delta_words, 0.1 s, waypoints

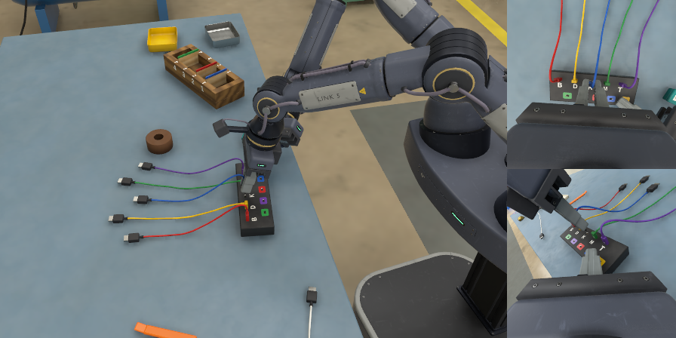R 6 793 856, -39 41 -82, -78 33 53, 0. L -26 772 780, -26 97 -2, -8 0 100, 10. Camera 1686, -1 68 73, 100 1 0

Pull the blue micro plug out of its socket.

R down 16 away 1 tipaway 2 tipright 2 L right 22 down 4 near 36 cw 10 tipright 2 close 10
